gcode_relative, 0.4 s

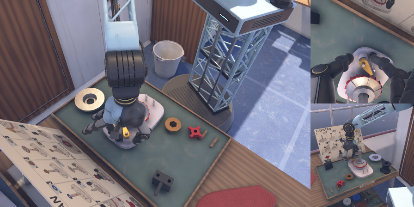R 701 381 73, 5 6 -100, 72 -69 -1, 39, tips 0 -33 176, 30 124 158, 0 30 178, -30 123 159. Camera 820 709 699, -34 -51 -79, -88 47 7

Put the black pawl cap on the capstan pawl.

G91 G1 X2.5 Y0.9 Z5.9 A0.0 B0.0 C0.0 S40.0
